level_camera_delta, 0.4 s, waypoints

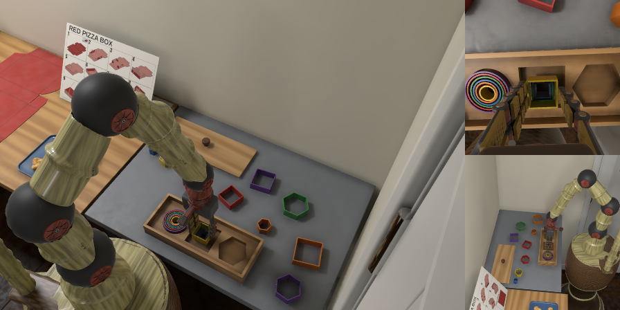R -85 1189 670, 0 100 0, 88 0 -48, 49. Base. Camera 1253, 0 78 63, 100 0 0

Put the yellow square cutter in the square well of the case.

R500511500500500500495 B500500500
